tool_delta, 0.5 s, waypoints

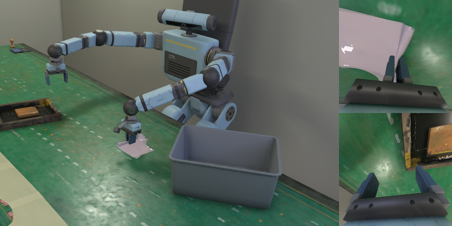R -606 737 2058, 0 100 0, -85 0 -52, 90. L -149 882 1654, 0 100 0, -70 0 72, 9. Camera 896, 2 40 92, 100 -5 0

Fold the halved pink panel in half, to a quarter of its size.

R500500500 L500494495498500500491
